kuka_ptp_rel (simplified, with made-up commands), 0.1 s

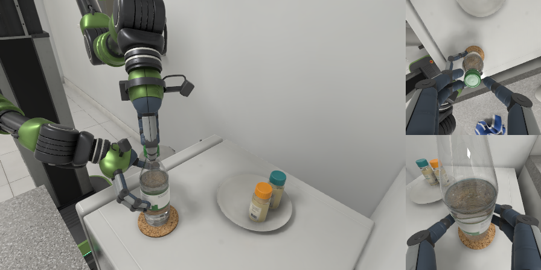R joints -17 24 67 59 -50 42, 755 59 84, 82 26 -50, 30 -95 0, 56, tips 0 -37 145, 12 36 147, -12 36 147. L joints -12 48 67 12 -77 163, 763 59 226, 0 0 -100, 87 -50 0, 35, tips 0 27 146, 12 -26 147, -12 -26 147. Torso joints 665. Camera 1099 -140 495, -59 60 -53, 69 72 5

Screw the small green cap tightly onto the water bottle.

R: GRIP(41.2)
R: SET_thumb({thumb_x 0.0, thumb_y -0.7, thumb_z 0.9})
L: PTP_REL {A1 -0.09, A2 -0.18, A3 0.35, A4 -1.02, A5 0.07, A6 1.45}
L: GRIP(25.5)
